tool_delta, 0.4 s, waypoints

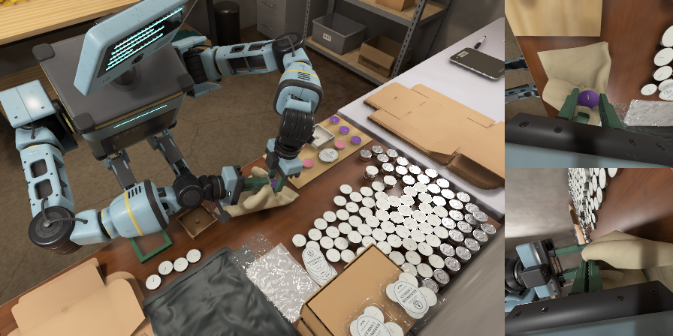R 19 683 535, 92 25 31, -24 97 -8, 3. L 52 695 546, -20 98 -6, 41 3 -91, 36. Base. Camera 789, -1 76 65, 100 2 0

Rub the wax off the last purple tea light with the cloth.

R499500501500500500501 L500495500500500541495 B500500500
